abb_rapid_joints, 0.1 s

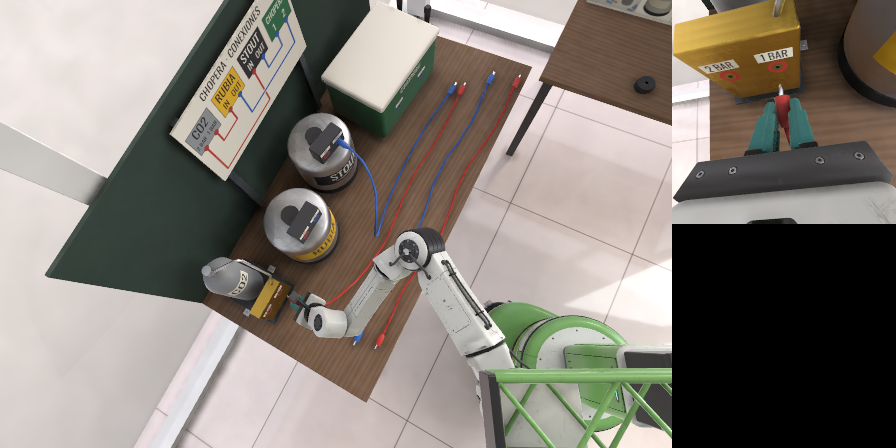R joints 69 92 -128 112 22 -57 -71, 878 -247 105, 59 -34 -73, -50 -87 0, 17. Torso joints 398. Base. Camera 534 -129 1436, 15 -26 -95, -99 2 -16
MoveAbsJ [68.6,91.7,-128.4,111.9,22.3,-56.5,-71.0], vmax, fine, tool0;
g_MoveTo 17.5;
Set_torso [398.4];
Set_base [0.0,0.0,0.0];

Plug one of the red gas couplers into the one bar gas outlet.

MoveAbsJ [68.1,92.1,-128.2,111.2,24.2,-55.7,-71.7], vmax, fine, tool0;
g_MoveTo 0.1;
Set_base [-0.1,0.1,0.0];
